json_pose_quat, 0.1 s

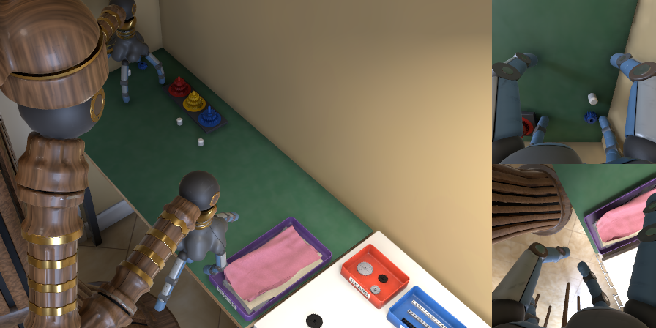R 299 -212 974, -1 5 -100, 54 -84 -5, 28, tips 0 -24 179, 146 0 157, 0 24 179, -146 0 158. L 395 663 800, 0 0 -100, -88 48 0, 180, tips 0 100 179, 100 0 179, 0 -100 179, -99 0 179. Base. Camera 21 -1018 2297, 29 59 -75, 91 -41 3
{"right": {"position": [0.299, -0.212, 0.974], "rotation": [0.025, -0.959, -0.281, 0.000], "gripper": 0.028, "thumb": [0.000, -0.024, 0.179], "index": [0.146, 0.000, 0.157], "middle": [0.000, 0.024, 0.179], "ring": [-0.146, 0.000, 0.158]}, "left": {"position": [0.395, 0.663, 0.800], "rotation": [0.001, 0.511, -0.859, 0.000], "gripper": 0.180, "thumb": [0.000, 0.100, 0.179], "index": [0.100, 0.000, 0.179], "middle": [0.000, -0.100, 0.179], "ring": [-0.099, 0.000, 0.179]}, "base": [0.000, 0.000, 0.000]}

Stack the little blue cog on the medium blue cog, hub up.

{"right": {"position": [0.299, -0.213, 0.974], "rotation": [0.025, -0.959, -0.281, -0.001], "index": [0.146, 0.000, 0.158], "ring": [-0.146, 0.000, 0.157]}, "left": {"position": [0.396, 0.662, 0.800], "gripper": 0.176, "thumb": [0.000, 0.097, 0.179], "index": [0.097, 0.000, 0.180], "middle": [0.000, -0.098, 0.180], "ring": [-0.096, 0.000, 0.180]}}
